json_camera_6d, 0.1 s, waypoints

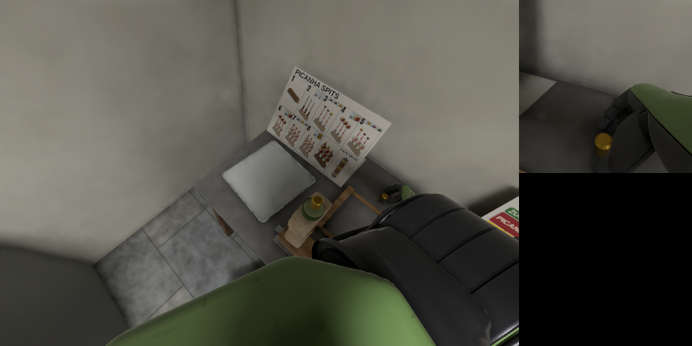R 488 91 884, -30 18 94, 72 -60 35, 38, tips 15 20 125, 24 74 125, 6 73 125, -10 40 66. Base. Camera 834, 0 -50 -87
{"arm": {"position": [0.488, 0.091, 0.884], "rotation": [-0.630, -0.775, -0.047, 0.718, -0.604, 0.346], "gripper": 0.038, "thumb": [0.015, 0.020, 0.125], "index": [0.024, 0.074, 0.125], "middle": [0.006, 0.073, 0.125], "ring": [-0.010, 0.040, 0.066]}, "base": [0.000, 0.000, 0.000]}

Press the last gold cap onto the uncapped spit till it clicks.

{"arm": {"position": [0.488, 0.092, 0.884], "rotation": [-0.630, -0.775, -0.048, 0.718, -0.605, 0.345], "gripper": 0.039, "thumb": [0.015, 0.020, 0.125], "index": [0.024, 0.074, 0.125], "middle": [0.007, 0.073, 0.125], "ring": [-0.010, 0.040, 0.066]}, "base": [0.000, 0.000, -0.001]}
